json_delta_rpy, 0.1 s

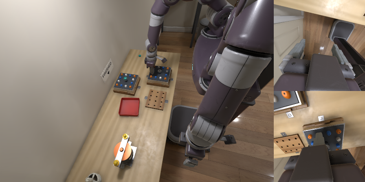R 395 -49 82, 0 0 -100, -3 -100 0, 0. L 137 472 245, 0 1 -100, 0 -100 -1, 94. Base. Camera 226 624 800, 26 -54 -80, -95 -27 -12

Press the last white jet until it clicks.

{"right": {"position": {"x": -0.3, "y": -0.2, "z": -3.0}}, "left": {"position": {"x": -0.6, "y": -0.4, "z": 0.2}}}
